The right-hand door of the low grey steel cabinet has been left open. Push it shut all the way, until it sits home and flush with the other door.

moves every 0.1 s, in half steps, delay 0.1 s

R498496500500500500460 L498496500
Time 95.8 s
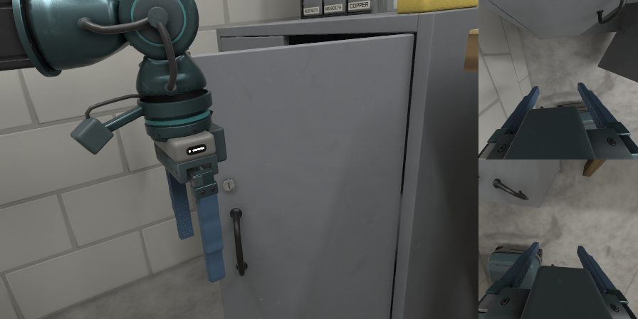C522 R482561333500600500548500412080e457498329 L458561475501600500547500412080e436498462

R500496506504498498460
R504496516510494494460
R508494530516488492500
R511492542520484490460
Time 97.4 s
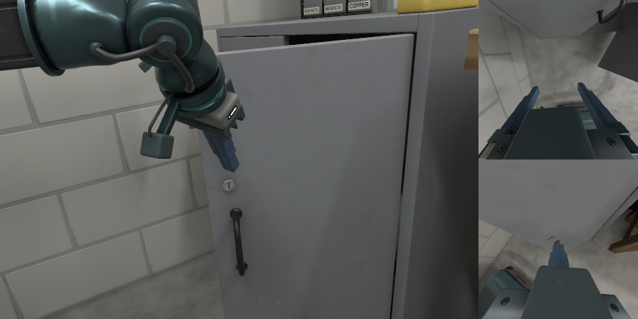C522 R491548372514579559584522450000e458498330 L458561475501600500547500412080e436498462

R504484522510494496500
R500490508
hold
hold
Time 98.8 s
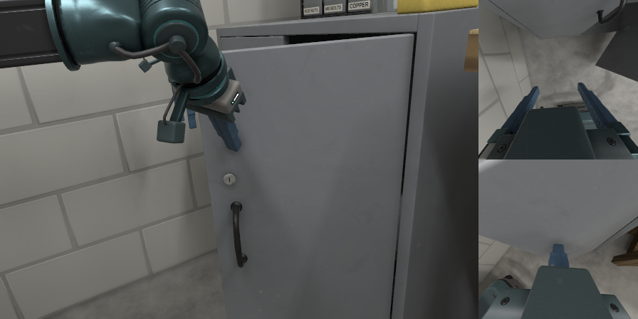C522 R492546384518577562584521450000e458498338 L458561475501600500547500412080e436498462

R511496588498520492500
R521496598498522492500
R529496600496522492500
R539496599496522490500
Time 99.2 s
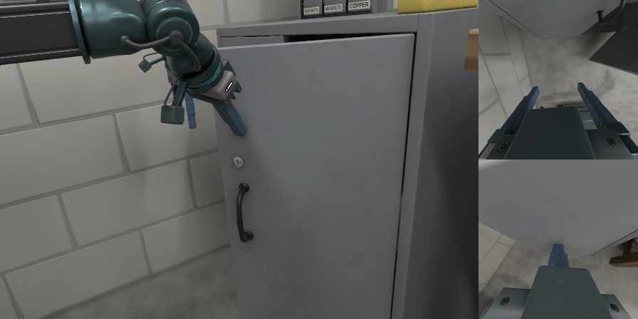C522 R496546406532577555575515436000e454498362 L458561475501600500547500412080e436498462

R545494595496524492500
R551494589494524492500
R553496579494520492500
R553496569494518494500
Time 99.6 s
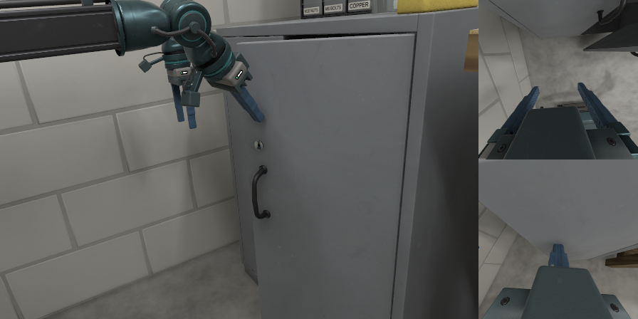C522 R507546425545577546564508424000e458498383 L458561475501600500547500412080e436498462

R553494559496518494500
R549494549496516496500
R547494541496514496500
R544496535496512496500
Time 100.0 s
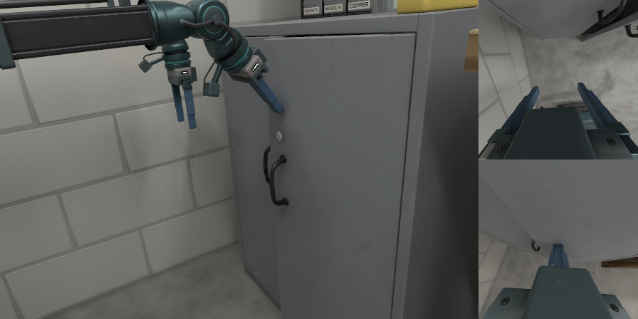C522 R516546435551577539556504417000e463498395 L458561475501600500547500412080e436498462

R538496528496512498500
R532496520498510498500
R526494516498508498500
R520494512
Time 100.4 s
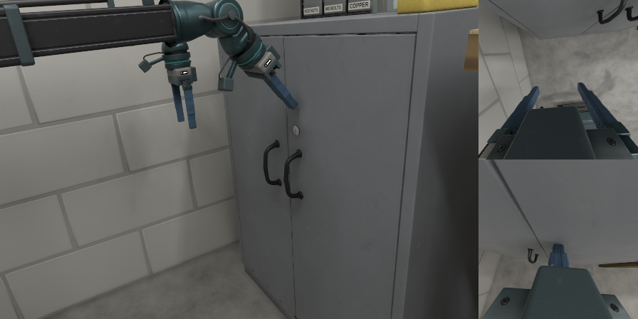C522 R525546442556577532549501413000e470498407 L458561475501600500547500412080e436498462

R514494510498502498500
R516494510500502498500
hold
hold
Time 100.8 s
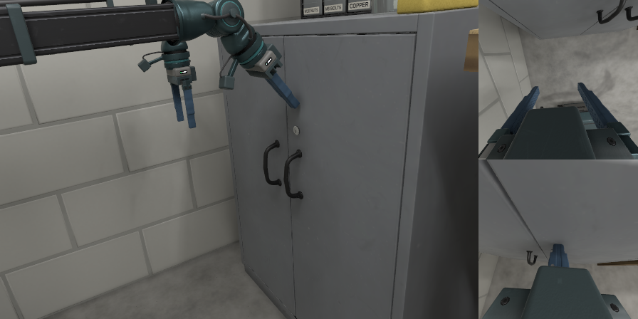C522 R525546442556577530547500412000e470498408 L458560475501600500547500412080e436498462

R494494498502498498540
R472494486502498498540
R442494469500500498540
R423492459500500498540
R421494457500500500540
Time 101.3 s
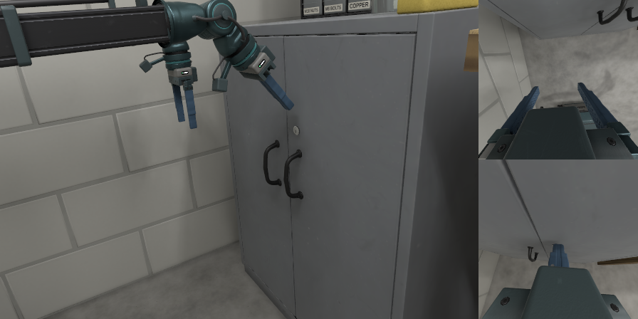C522 R517546438557577530548500412010e460498403 L458561476501600500547500412080e436498463

R430496461500500500540
R446496471500500500540 L500496500
R462496482500500500534
R482496490
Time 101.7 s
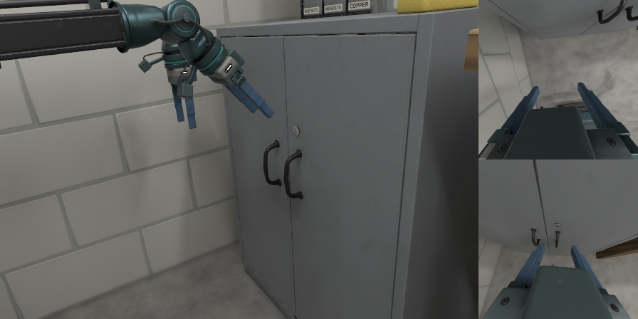C522 R504546431557576530548500412068e448498396 L458561475501600500547500412080e436498462

R494496496
hold
hold
hold
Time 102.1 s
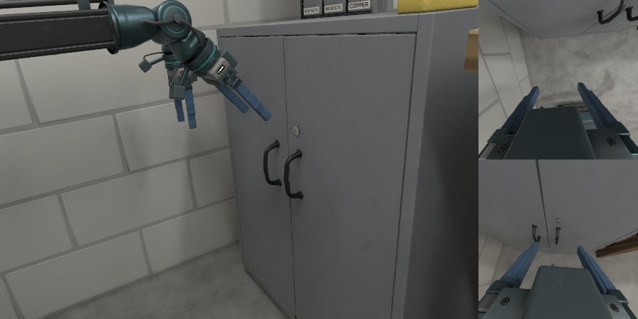C522 R503546430557577530548500412080e448498395 L458561475501600500547500412080e436498462

hold
hold
hold
hold
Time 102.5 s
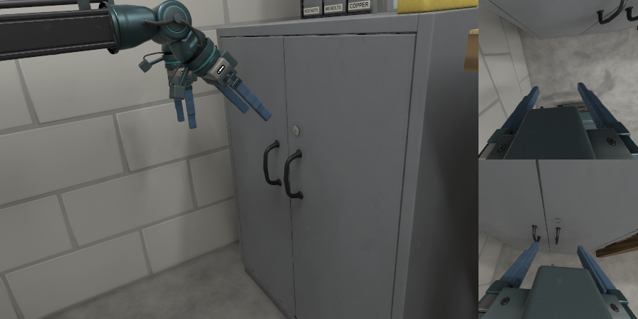C522 R503546430557577530548500412080e448498396 L458561475501600500547500412080e436498462

hold
